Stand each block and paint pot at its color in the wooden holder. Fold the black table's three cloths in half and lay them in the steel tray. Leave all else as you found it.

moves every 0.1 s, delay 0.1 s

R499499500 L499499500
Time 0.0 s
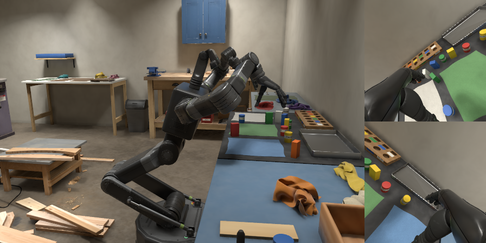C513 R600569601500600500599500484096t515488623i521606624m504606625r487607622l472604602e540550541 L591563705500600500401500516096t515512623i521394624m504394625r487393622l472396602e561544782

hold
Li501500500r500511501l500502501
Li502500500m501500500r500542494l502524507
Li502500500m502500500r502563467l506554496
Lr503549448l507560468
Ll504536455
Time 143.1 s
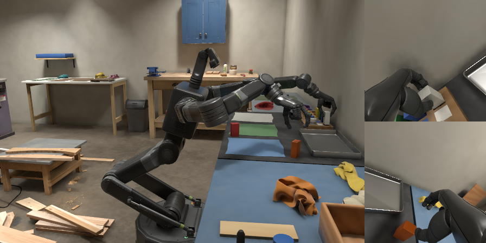C513 R617582557520597484575474439052t515513624i523581626m506580625r490540566l479539560e528562533 L695595661514599497404515524019t515472625i523438625m505439625r490457556l478459551e601561714

L498499501502499499500
hold
L499500501
L499501502501500500500
L498502501
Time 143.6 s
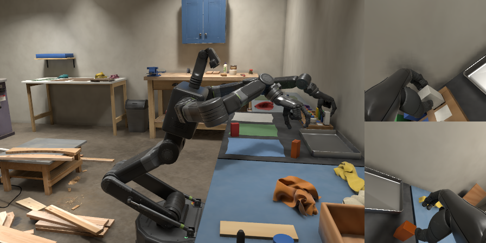C513 R617582557520597484575474439052t515513624i523581626m506580625r490540566l479539560e528562533 L695595661515599499404515523019t515472624i523438625m505439625r490457556l478459551e600561714

L498503501
L498504501
L499504502
L499504502
L499504501
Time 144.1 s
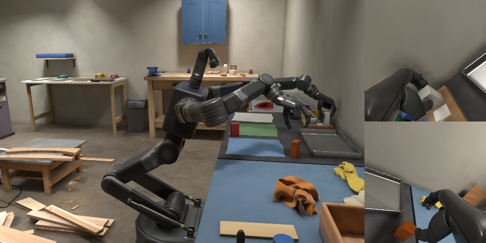C513 R617582557520597484575474439052t515513624i523581626m506580625r490540566l479539560e528562533 L695597661515599500404515523019t515472624i523438625m505439625r490457556l478459551e601562714

L498505501
L498504501
L498504502
L499504501
L499504501
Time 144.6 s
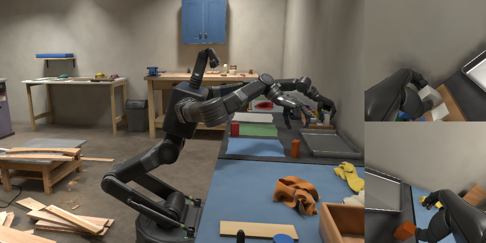C513 R617582557520597484575474439052t515513624i523581626m506580625r490540566l479539560e528562533 L695600661515599500404515523019t515472624i523438625m505439625r490457556l478459551e601563715

L499504501
L498505501t499478493m500512494
L499499501
hold
L499499501
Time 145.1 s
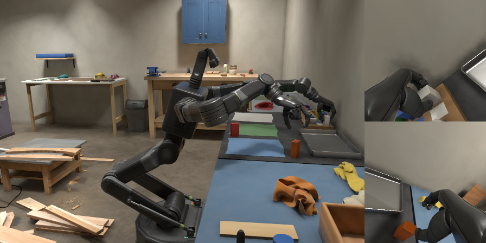C513 R617582557520597484575474439052t515513624i523581626m506580625r490540566l479539560e528562533 L695600661516599500404515523019t514472624i523437625m505438624r490457556l478459551e601564715

hold
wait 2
Lt500480494m500512495
Lt500491498i500503499m500505498
Lt500501500i500499500m499500500
Lm500499500
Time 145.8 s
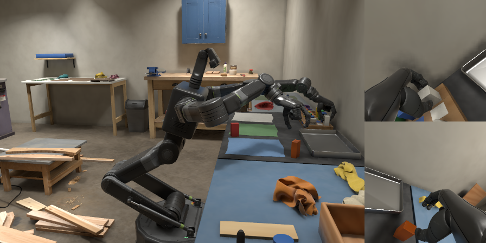C513 R617582557520597484575474439052t515513624i523581626m506580625r490540566l479539560e528562533 L695600661515599500404515523021t514473625i523437625m505437625r490457556l478459551e601564714

Lt500501500i500498500m500498500
Lt500502500i500498500m500498500
Lt500504500i500496500m500497500
Lt500503500i500496500m500495500r500502504l500500503
Lt501501500m501496500l500501503
Li500498500r500502506l501502506
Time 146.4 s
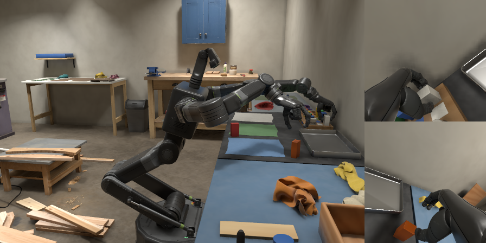C513 R617582557520597484575474439052t515513624i523581626m506580625r490540566l479539560e528562533 L695601661515599500404515523029t514477625i523432625m505433625r490457557l478459551e601564715

Ll500501503
L497497502r500500504l500500503
L497496502r500500502l500500502
L497488502r500500502
L498480501r500500502l501500501
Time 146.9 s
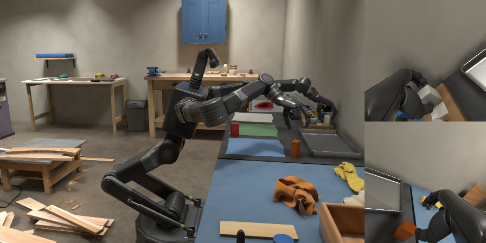C513 R617582557520597484575474439052t515513624i523581626m506580625r490540566l479539560e528562533 L695600661515599500404515523031t515477625i523430625m506431625r490459564l478460558e601563715

L498471501l501500501
L498470501
L498476501
L498487501l500500501
hold
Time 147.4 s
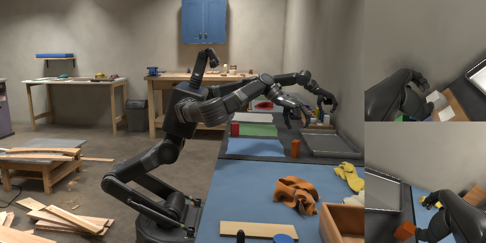C513 R617582556520597484575474439052t515513624i523581626m506580625r490540566l479539560e527562533 L694589661515599500404515523031t515477625i523430625m506431625r490459566l479461559e600558712

hold
hold
L491497502499501499500t500501500i500499501m500498501
L483496502498503498500t500502500i500497501m500497501
L470495503497506497500t500503500i500497500m500497500e500494546
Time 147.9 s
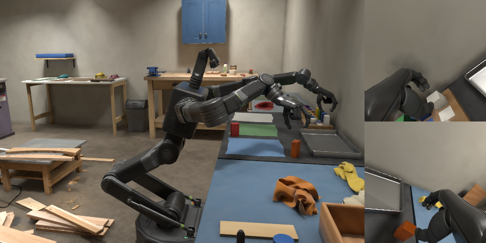C513 R617583556520597484575474439052t515513624i523581626m506580625r490540566l479539560e528562533 L692588661516599499404516525034t515477625i523429626m506429626r490459566l479461560e600558717

L460494502496508497500t500502500
L452495499496509498500t500502500i500498500m500498500
L449496496497511498500t500502500m500498500
L449497493498513499500m500498500
L450498492498514500500t500502500i500499500e493500528
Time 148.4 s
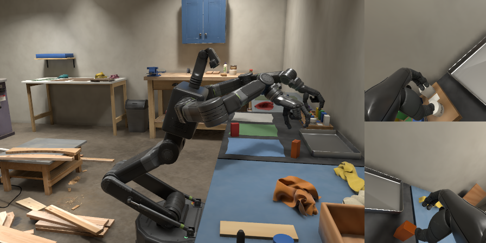C513 R617582557520597484575474439052t515513624i523581626m506580625r490540566l479539560e527562533 L674586660520598492409522536039t515480625i523426626m506426625r490459566l479461560e598556736

L450499492498514501500m500499500e493500524
L450499492498514501500i500499500m500499500e493499521
L450499491498514500500
L451499491498514500500i500499500m500499500
L451499491499514500500
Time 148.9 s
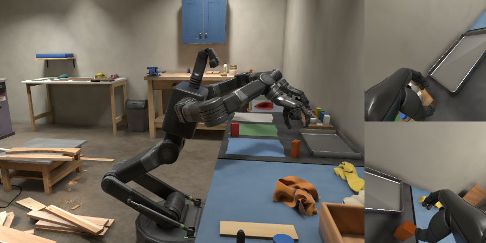C513 R617582557520597484575474439052t515513624i523581626m506580625r490540566l479539560e527562533 L651586655518597485420524555042t515482625i523425626m506424625r490459566l479461560e594556748

L450500491499514500500t500501500i500499500
L450499491499514500500e495500511
L451499491498513501500i500499500m500499500e495498510
L451498492498513500500
L451500491498514500500t501501500i500499500
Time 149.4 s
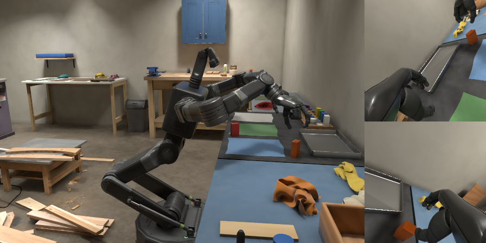C513 R617582557520597484575474439052t515513624i523581626m506580625r490540566l479539560e527562533 L628586650515597479434525570044t514482625i523424626m506423625r490459566l479461560e591556755

L451499491499514500500
L451499491499514500500t500502500i500499500m500499500
L450499491499514500500t500501500e499497501
R499499501t500501500 L450499491498514500500t500501500
R499502501t500501500 L451499492498514500500
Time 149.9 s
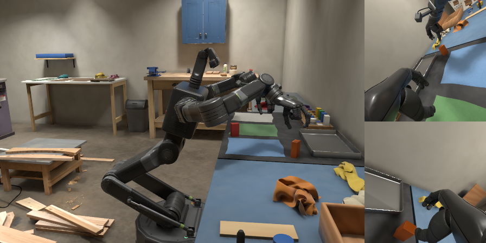C513 R617582557520597484575474439052t515513624i523581626m506580625r490540566l479539560e528562533 L605586645510596474451527583047t515484625i523423626m507422625r490459566l479461560e591556756

R499507501499500499500 L451499491498514500500t500501500i500499500m500499500
R498513501498500498500i500499500 L451499491499514500500
R498518501497500497500i501500500 L451499491499513500500t500501500i500499500e504495490
R498522501498500497500t500505500i500498500m500498500r500500499l500500499 L450499491498514500500e504496486
R498523501t500501500i500499500m500499500r499500500l501500500 L452501491498513500500e505496485
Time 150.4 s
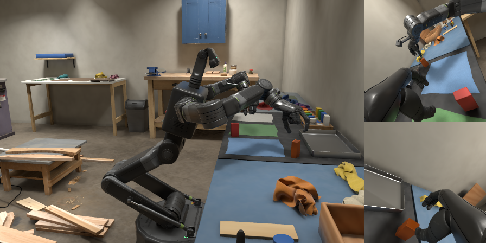C513 R617588557523596481574471439051t515514624i524580626m506580625r490540566l479539560e527564532 L581586640505595470471530591048t515485625i523422626m507421625r490459566l479461560e592555753

R499523502499500499500t500499500r500500501l501500500 L459512493499511500500
R499523501r500500501l500500501 L468525495499509500500
R500521501 L481535498
R500518501 L491535500
R499513501 L497527501
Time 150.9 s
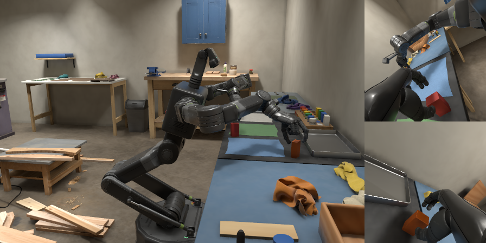C513 R617599557524595480574469440050t515515624i524579626m506579625r490540567l479539560e525568531 L566596637500595468484531594049t515485625i523421626m507421625r490459566l479461560e595558747

R499508501r500500499l500500499 L498518501
R499503501 L499508501
hold
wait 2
L499499501
Rt500503500i500497500m500498500 Lt500497500i500504500m500503500
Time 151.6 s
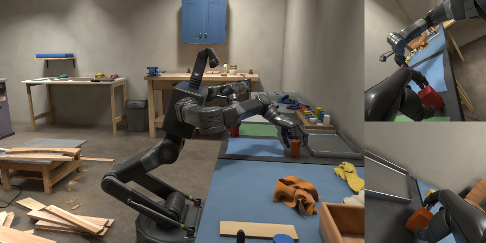C513 R617603557524595480574469440050t515514624i524579626m506579625r490540566l478539559e525569531 L566602637500595468484531594049t515485625i523421626m507421625r490459566l479461560e597565746

R499498501t500505500i500495500m500496500 Lt500494500i500506500m500505500
Rt500505500i500495500m500496500 Li500506500m500505500
Rt500504500i500494500m500496501 Lt500495500i500506500m500505500
Rt500504500i500494500m501496501 Lt500496500i500506500m500505500
Rt500504500i500494500m501495500 Lt500496500i500506500m500505500
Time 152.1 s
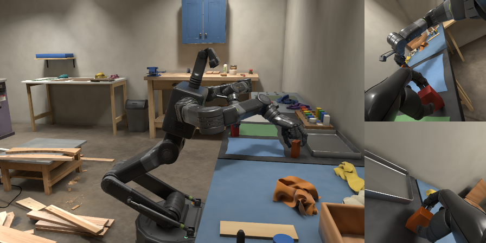C513 R617603557524595480574469440038t515520624i524572626m506574626r490540566l478539559e525569531 L566602637500595468484531594035t515479625i523430626m507428625r490459566l479461560e597565746

Rt500504500i500494500m500494500 Lt500495500i500506500m500505500
Rt500504500i500494500m500494500 Lt500495500i500506500m500505500
Rt500504500i500494500m500495500 Lt500495500i500507500m500505500
Rt500504500i500494500m500494500 Lt500500499i500502500m500505500
Rt500499500i500499500m500494500 Li500501499m500506500
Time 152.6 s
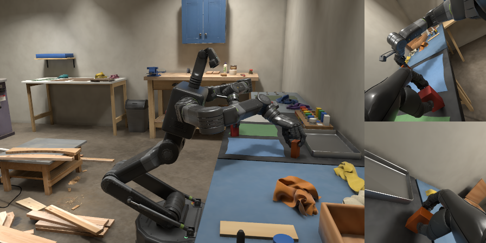C513 R617603557524595480574469440023t515525625i524563626m506564626r490540566l478539559e525569531 L566602637500595468484531594023t515474625i524437627m507436626r490459566l479461560e597565746

Rm500494500 Lt500494499i500506498m500502499
R499499501t500506499i499495499m500498499 Lt501484497i499509498m500503498r500500498l500500498
Rt501516496i499491497m499496497r500500498l501500498 Lt502476494i498512497m499506496r500500497
Rt502523494i498489497m499493496r500500497 Lt503475493i498513496m499509496r500500497l501500497
Rt502524493i498489496m499491496r500500497l501501497 Lm499510496r500500497
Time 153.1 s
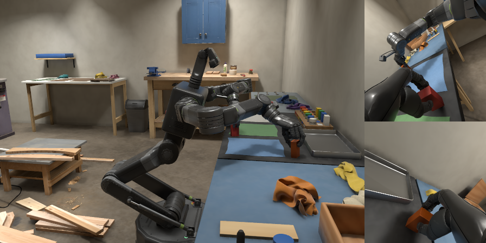C513 R617603557524595480574469440020t515526624i524561625m506562625r490540564l479539558e525569531 L566602637500595468484531594019t514472625i524439626m506437625r490459563l479461557e597565746

Rt503523493i498489496r500500497 Lr500500497l501499498
Ri499488496r500500497l501500498 Lr500500497l500500498
Rm500491496r500500497l500500498 Lr500500497l500500498
hold
Rr500501497l500500498 Li497513495r500499497l500499498
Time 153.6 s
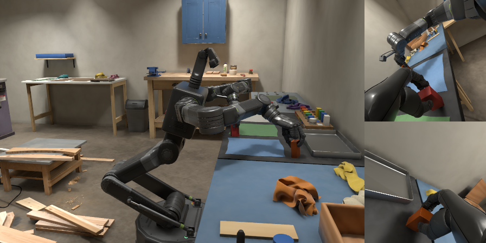C513 R617603557524595480574469440019t515527624i524561626m506562625r490540560l479540554e525569531 L566602637500595468484531594019t514472625i525439626m506437625r490459559l479460554e597565746

hold
Ri497488496r500501498l500501498
Lr499499499l500499498
hold
Rr500501499l500501499
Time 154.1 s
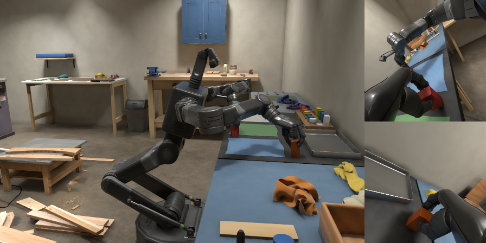C513 R617603557524595480574469440019t515527624i524561626m506562625r490542557l478541551e525569531 L566602637500595468484531594019t514473625i524439626m506438625r490458556l478458551e597565746

L500500501
hold
Rr499501499 Lt505476492r500499499
L500500501
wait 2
R499496501 L500493501
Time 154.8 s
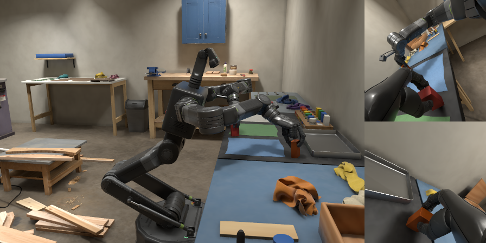C513 R617603557524595480574469440019t515527624i524561626m506562625r490542556l478542551e525569531 L566602637500595468484531594019t515472625i524439626m506438625r490457556l478458551e597565746

R499494501 L501484501
R499490501 L502470501e494476504
R499487501 L504461501500499500500e491468505
R499484501 L513459504500496500500
R500484501 L525466508501492501500
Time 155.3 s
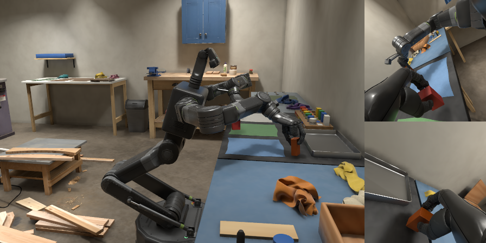C513 R617599557524595480574469440019t515527624i524561626m506562625r490542556l478542551e525569531 L567592637500595469483531594019t515472625i524439626m506438625r490457556l478458551e595558747

R500484502 L537479513501487501500
R500484503 L544489515501485501500
R500484503500499500500 L546495516501484501500
R500485505501498500500 L547496515502483501500e494500513
R500486506501497501500e502493502 L546497515502483501500e495499510
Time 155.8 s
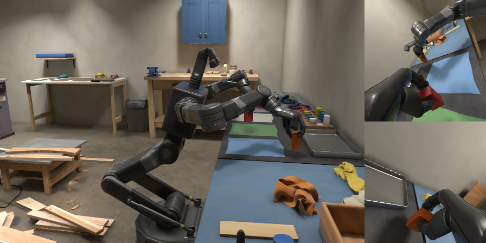C513 R617593557524595481574469440019t515527624i524561626m506562625r490542556l478542551e526567531 L586584643505595471463529588019t515472625i524439626m506438625r490457556l478458551e591554755

R500486508501496501500 L546497515502483501500e495498509
R501486510501495502500 L547496516501483501500
R501488511501495502500 L547496516501483500500
R502491511501495502500 L547497515501484500500
R502491511501495501500 L547497515502484501500
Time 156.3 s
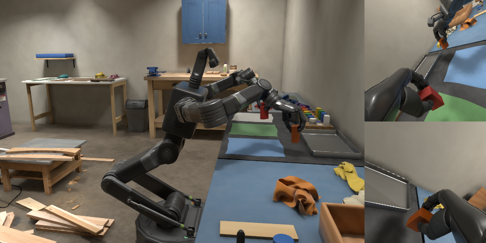C513 R618587561522596484579472445019t515527624i524561626m506562625r490542556l478542551e527563532 L609583650511596475440526576019t515472625i524439626m506438625r490457556l478458551e588554759

R502491511501495501500 L547497515502483501500
R501491511501495502500 L546496515502483501500e502496494
R501492511502495502500 L546496515501483500500e502495493
R501492511502495502500 L546496515501483500500e503496492
R501492511501495502500 L546496515501483500500e505497488
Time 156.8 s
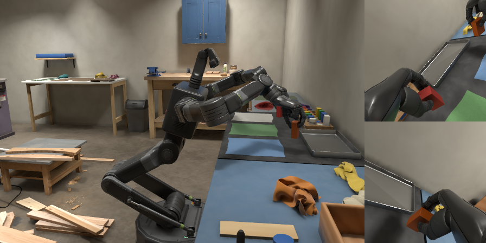C513 R619584566521597488584476451019t515527624i524561626m506562625r490542556l478542551e529562533 L631582657514597481421523557019t515472625i524439626m506438625r490457556l478458551e589553758

R501491511501495502500 L547496515502484501500e506497486
R501492511501496501500 L542496514502485501500e506498486
R501493509501496501500 L536496512501487500500e505497487
R501494507 L526497509501490500500
R500495504501498501500 L517497506501494499500
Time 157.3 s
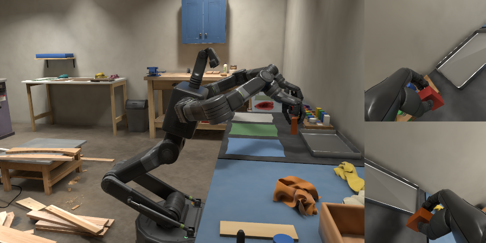C513 R620581571519598491588479457019t515527624i524561626m506562625r490542556l478542551e531560534 L653581664516598488409520536019t515472625i524439626m506438625r490457556l478458551e591551751

L508498503500497499500
Rt504522493i498487495m500492497r500501500
R499499501
L499499501500500500500
hold
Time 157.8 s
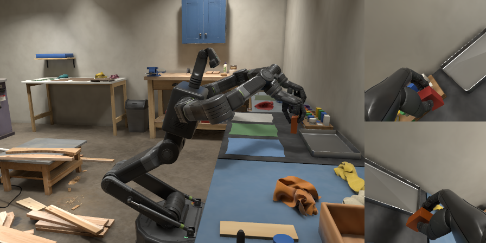C513 R620581571518598492588480458019t515527624i524560625m507561625r490543556l478542551e531559534 L655580665517598488408520533019t515472625i524439626m506438625r490457556l478458551e592551750

L499499501 B501503501
B504511506
B508524512
R501498505499500500500 B512537518
Lt502476492i497514495m500509496 B516548524
